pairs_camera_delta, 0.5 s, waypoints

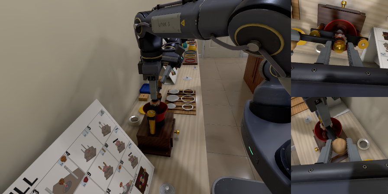R 54 -70 650, -41 89 -18, -78 -24 57, 29. L 31 -15 576, 9 86 50, -16 50 -85, 33. Base. Camera 1285, -9 -86 -50

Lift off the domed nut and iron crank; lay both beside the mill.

R: position x=+0 y=+0 z=+0 rotation rx=-0.1 ry=+0.2 rz=-0.1 grip=-11 | L: position x=+0 y=+0 z=+0 rotation rx=+0.1 ry=-0.2 rz=-0.1 grip=-18 | base forward=+0 left=+0 turn_left=+0.0
